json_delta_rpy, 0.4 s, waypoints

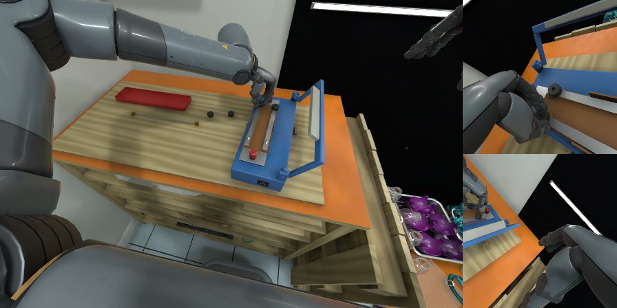R 522 -304 320, 0 0 -100, 97 26 0, 96, tips 17 -13 122, 29 106 123, 6 107 125, -18 107 121. L 635 14 111, 0 0 -100, -74 67 0, 15, tips 16 -30 123, 25 -61 125, 6 -62 125, -13 -42 57. Base. Camera 123 13 481, 59 12 -80, 19 -98 0

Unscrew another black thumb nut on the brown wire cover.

{"right": {"position": {"x": -0.2, "y": 1.2, "z": 0.4}, "thumb": {"thumb_x": -0.1, "thumb_y": 0.1, "thumb_z": 0.0}, "index": {"index_x": 0.0, "index_y": -0.1, "index_z": 0.0}, "middle": {"middle_x": 0.0, "middle_y": -0.1, "middle_z": 0.0}, "ring": {"ring_x": 0.0, "ring_y": -0.1, "ring_z": 0.0}}, "left": {"position": {"x": 0.2, "y": -0.1, "z": -0.2}, "rotation": {"roll": 0.2, "pitch": 0.1, "yaw": 40.2}, "grip": 0.00, "thumb": {"thumb_x": 2.6, "thumb_y": -17.7, "thumb_z": -5.9}, "index": {"index_x": -0.9, "index_y": 9.3, "index_z": -3.0}, "middle": {"middle_x": 0.0, "middle_y": 10.0, "middle_z": -4.0}, "ring": {"ring_x": 0.1, "ring_y": -0.6, "ring_z": -0.2}}}
